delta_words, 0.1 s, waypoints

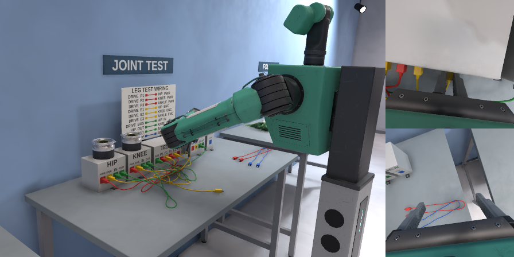R 430 244 1840, -27 93 27, 70 0 72, 110. L -22 477 1548, -27 95 19, 59 0 81, 14. Camera 537, 1 22 97, 100 -4 0

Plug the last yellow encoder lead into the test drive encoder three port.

R right 0 tipnear 1 L right 0 tipaway 0 open 6
